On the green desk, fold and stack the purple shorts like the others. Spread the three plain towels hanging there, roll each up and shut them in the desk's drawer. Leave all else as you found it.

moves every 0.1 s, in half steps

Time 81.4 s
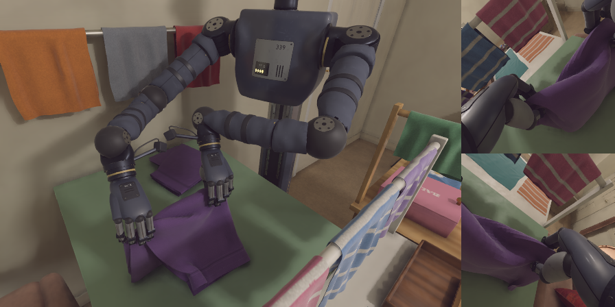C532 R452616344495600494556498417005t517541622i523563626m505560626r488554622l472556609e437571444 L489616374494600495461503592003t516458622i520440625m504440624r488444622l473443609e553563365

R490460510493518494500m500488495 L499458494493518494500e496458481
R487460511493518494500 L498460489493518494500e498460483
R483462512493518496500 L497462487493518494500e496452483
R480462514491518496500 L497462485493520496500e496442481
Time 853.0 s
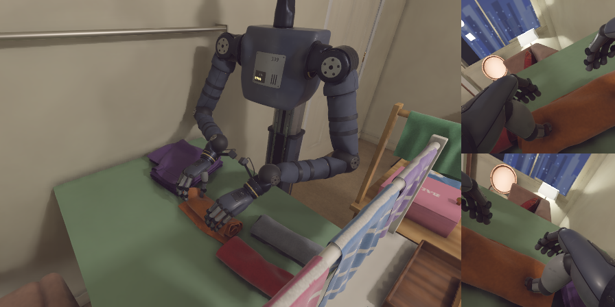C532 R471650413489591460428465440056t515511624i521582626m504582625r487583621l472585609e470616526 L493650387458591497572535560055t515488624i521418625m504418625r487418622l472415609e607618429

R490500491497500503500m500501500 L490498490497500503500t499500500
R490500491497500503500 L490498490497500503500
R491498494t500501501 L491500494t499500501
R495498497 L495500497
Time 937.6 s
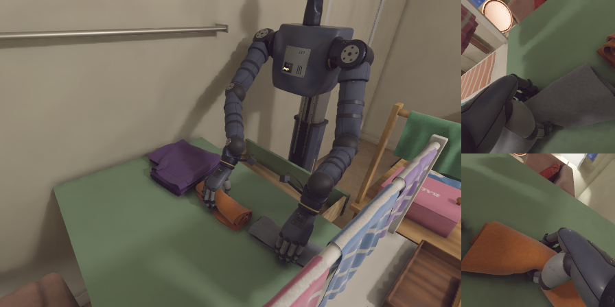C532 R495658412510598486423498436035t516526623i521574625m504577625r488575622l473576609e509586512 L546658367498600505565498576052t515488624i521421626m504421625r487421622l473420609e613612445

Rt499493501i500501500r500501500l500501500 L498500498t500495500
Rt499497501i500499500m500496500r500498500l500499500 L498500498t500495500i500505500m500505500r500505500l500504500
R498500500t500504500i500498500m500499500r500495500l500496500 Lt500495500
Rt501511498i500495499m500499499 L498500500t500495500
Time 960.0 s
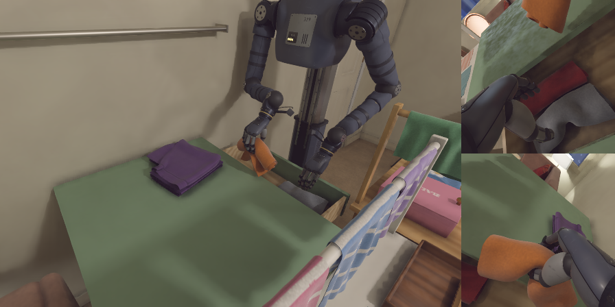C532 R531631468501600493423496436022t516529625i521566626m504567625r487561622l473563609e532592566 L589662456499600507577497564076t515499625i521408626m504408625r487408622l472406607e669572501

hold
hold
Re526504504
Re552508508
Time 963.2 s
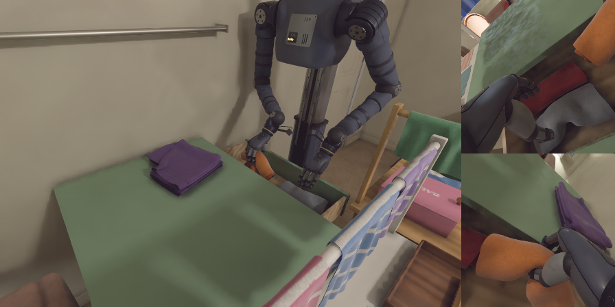C532 R535660489494600496419493442022t515529625i521566626m504567625r487561622l473563609e546592583 L589662456499600507577497564076t515499625i521408626m504408625r487408622l472406607e669572501

R476530532
R476530532
R476530532
R479526530
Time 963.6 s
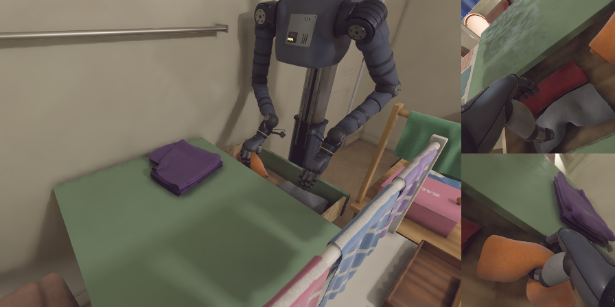C532 R530667496494600496419493442022t515529625i521566626m504567625r487561622l473563609e543591587 L589662457499600507577497564076t515499625i521408626m504408625r487408622l472406607e669572501

R488516518
R497504505
hold
hold
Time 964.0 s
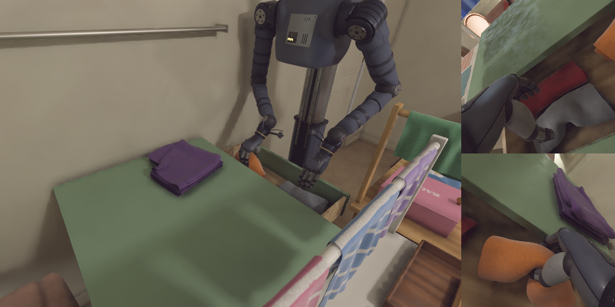C532 R529668498494600496419493442022t515529625i521566626m504567625r487561622l473563609e542591589 L589662456499600507577497564076t515499625i521408626m504408625r487408622l472406607e669572501

hold
R500500500
hold
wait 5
R505508505500498498500
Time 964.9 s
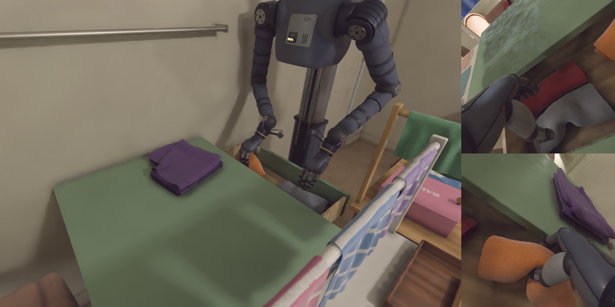C532 R529668498494600496419493442022t515529625i521566626m504567625r487561622l473563609e542591589 L589662457499600507577497564076t515499625i521408626m504408625r487408622l472406607e669572501

R508518510501496496500
R509524512501496496500
R512522511500496498500
R514522511498496498500
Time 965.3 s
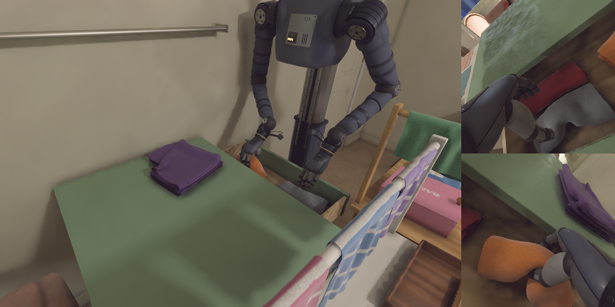C532 R531673500496600496421495439022t515529625i521566626m504567625r487561622l473563609e542591589 L589662457499600507577497564076t515499625i521408626m504408625r487408622l472406607e669572501

R513522513499496496500
R513524515501494496500e491500504
R515524516501494494500
R515524514501494494500
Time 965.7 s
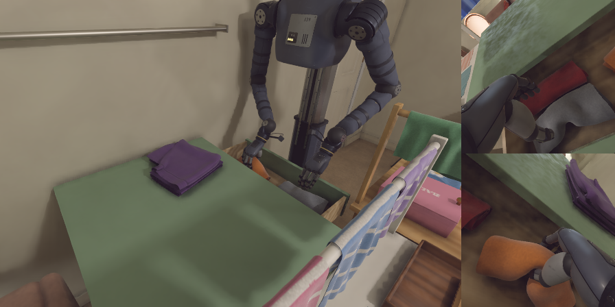C532 R535678503500600496423497436022t516529625i521566626m504567625r487561622l473563609e541591590 L589662457499600507577497564076t515499625i521408626m504408625r487408622l472406607e669572501

R517526516501494494500
R519524517501494494500
R517522516501494494500
R515520514501496494500
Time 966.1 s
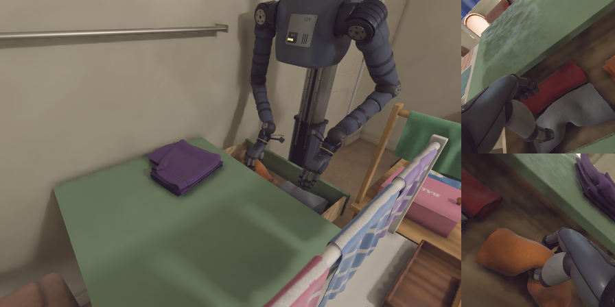C532 R539684506504600497426501433022t516529625i521566626m504567625r487561622l473563609e542591591 L589662456499600507577497564076t515499625i521408626m504408625r487408622l472406607e669572501

R513518513501498494500
R514518511499498494500
R512518511
R510514509501498496500
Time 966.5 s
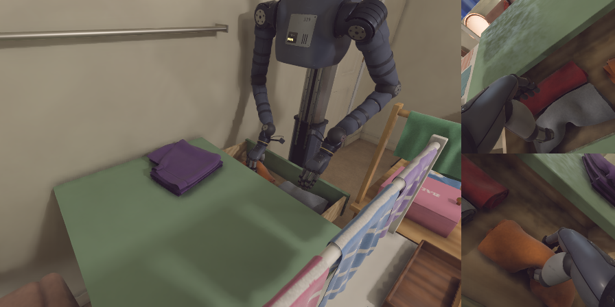C532 R542688509508600497427504431022t516529625i521566626m504567625r487561622l473563609e542591591 L589662457499600507577497564076t515499625i521408626m504408625r487408622l472406607e669572501

R508512508501498494500
R505508505
hold
hold
hold
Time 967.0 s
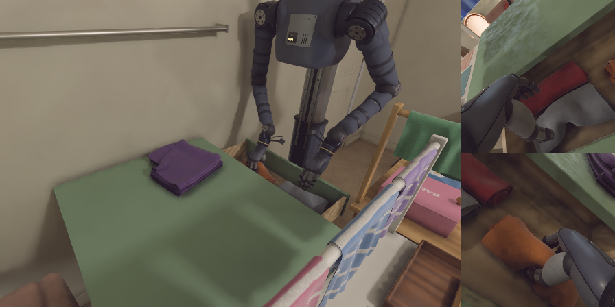C532 R543689510511599498428506431022t516529625i521566626m504567625r487561622l473563609e542591591 L589662456499600507577497564076t515499625i521408626m504408625r487408622l472406607e669572501

Rm499500500
Rt499499500i500501500m500501501r500504500l500503500
Rt499495500i500504500m500503501r500509500l500509500
Rt499496500i500503500m500502500r500508500l500508500
Rt500492499i500507499m500506499r500511500l500509500
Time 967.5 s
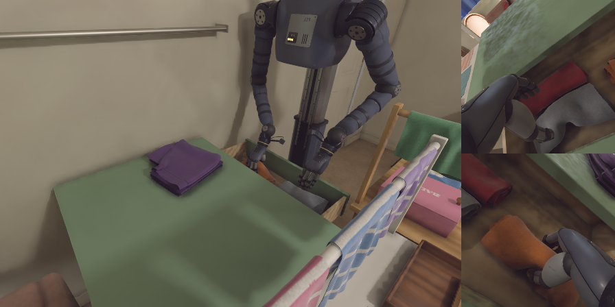C532 R543690510511599498428506431029t515525625i521569626m504569626r487569621l473571609e542591591 L589662457499600507577497564076t515499625i521408626m504408625r487408622l472406607e669572501

Rt500496499i500502499m500501499r500504500l500503500
Rt500492500i500506500m500506500r500506500l500506500
Rt500496500i500503500m500504500
Rt500494500i500506500m500507500r500506500l500507500
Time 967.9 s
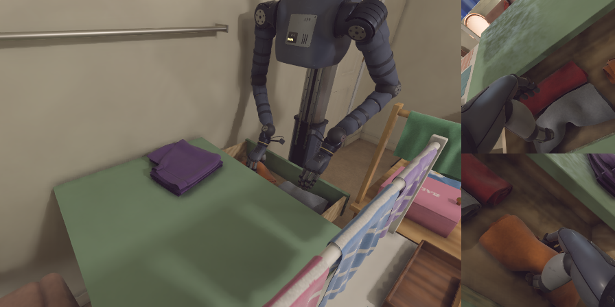C532 R543690510511599498428506431043t515517624i521575625m504575625r487576621l473578609e542591591 L589662457499600507577497564076t515499625i521408626m504408625r487408622l472406607e669572501

Rt500498500m500503500r500503500l500504500
R500500498500500502500t500495500i500506500m500505500r500505500l500505500
Ri500503500
R500500500t500494500i500505500m500506500r500505500l500504500
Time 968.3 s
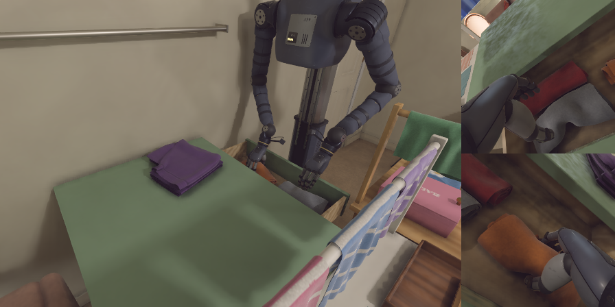C532 R543690510510599498428506431053t515513624i521581625m504581625r487582621l473584609e543591591 L589662456499600507577497564076t515499625i521408626m504408625r487408622l472406607e669572501

Rt500497500i500503500m500503500
Rt500495500i500505500m500505500r500505500l500505500
Rt500497500
Rt500494500i500505500m500506500r500505500l500504499
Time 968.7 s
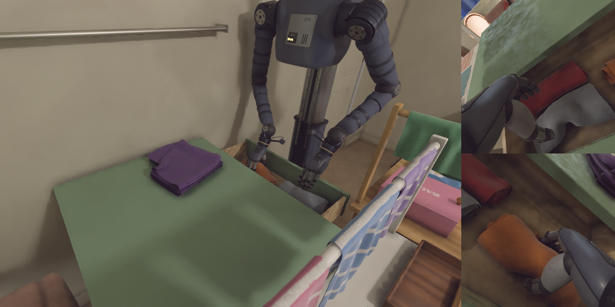C532 R543690510510599498428506431063t515508624i521586625m504586625r487587622l473590609e543591591 L589662457499600507577497564076t515499625i521408626m504408625r487408622l472406607e669572501

Rt500497500i500503500m500503500
R498500500t500495500i500505500m500505500r500505500l500504498
R498500500498500500500m500503500
Rt500494500i500506500m500505500r500505500l499507497
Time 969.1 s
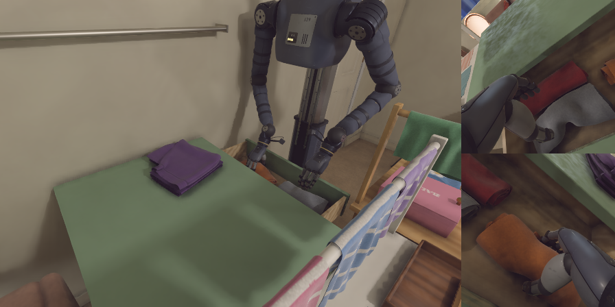C532 R543690510510599497428505431074t515502624i521591625m504592625r487592622l474590609e543591591 L589662456499600507577497564076t515499625i521408626m504408625r487408622l472406607e669572501

Rt500497500i500503500l499506498
Rt500495500i500505500m500505500r500505500l499506498
Rl499505498
R500500500500500502500t500494500i500506500m500506500r501505500l499506497
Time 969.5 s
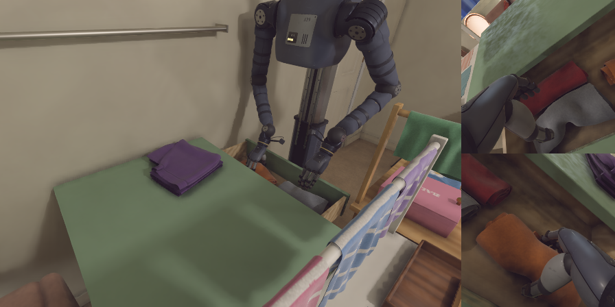C532 R543690510510599497428505431085t515497624i521597625m504597625r487598622l472597606e543591591 L589662456499600507577497564076t515499625i521408626m504408625r487408622l472406607e669572501

R500498498m500504500
R500490498500502502500r500503500
R498478498
R498464498501502504500e494494515
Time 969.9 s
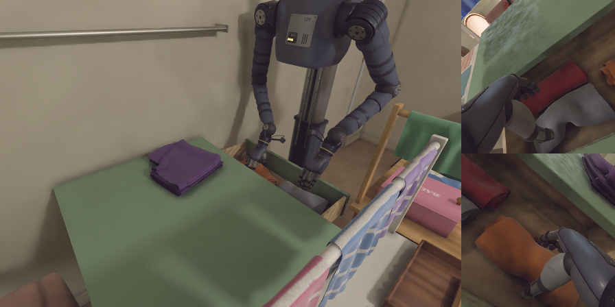C532 R543686509508600497427504432092t515493624i521601625m504600625r487601622l472598606e543590592 L589662456499600507577497564076t515499625i521408626m504408625r487408622l472406607e669572501

R498454498501504504500e496494519
R500452498501504504500e499494520
R501452494501504504500
R501456486501504504500
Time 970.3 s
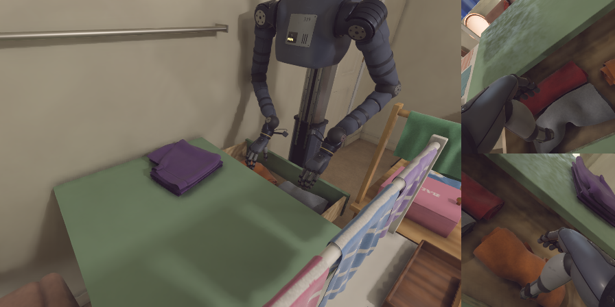C532 R543675508505600497425502434092t515493624i521601625m504600625r487601622l472598606e543589596 L589662457499600507577497564076t515499625i521408626m504408625r487408622l472406607e669572501

R504460482501506504500
R508460475501508504500
R509464471503510505500
R507478479
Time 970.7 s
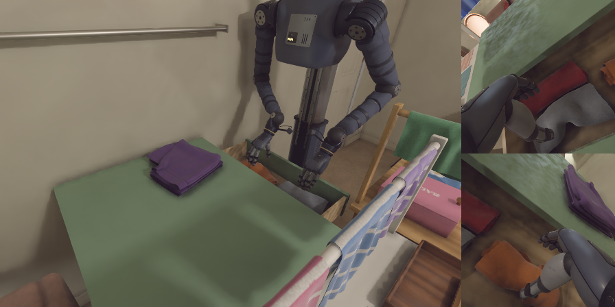C532 R544667503501600498421500439092t515493624i521601625m504600625r487601622l472598606e547590594 L589662457499600507577497564076t515499625i521408626m504408625r487408622l472406607e669572501

hold
hold
hold
R490504518508500502500m500501500 L510506492497498495500i500499500r500502500l500503501
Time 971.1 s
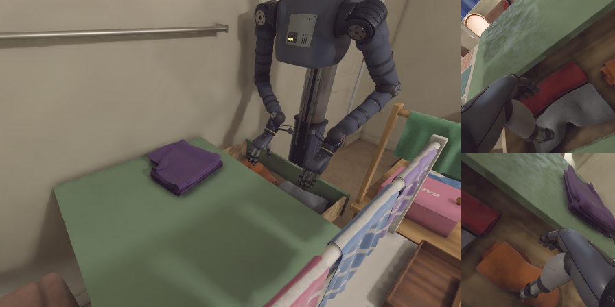C532 R544667503501600499421500439092t515493624i521601625m504600625r487601622l472598606e548590593 L589662456499600506577497564076t515499625i521408626m504408625r487408622l472406607e669572501

R479508536518502502500t500499500i500501500r500501500 L520512484496498491500t500495500i500501500m500502500r500505500l500505502
R477512540520502501500m500501500e484498507 L522516485496500491500t500498500m500503500r500503500l500502501
R479514538520500501500t500499500m500501500r500502500l500504498 L522518485494500490500t500496500i500507500m500505500r500505500l500505501
R480516534522500501500m500501500r500501500 L520518486494498490500t500497500i500503500m500505500r500504500
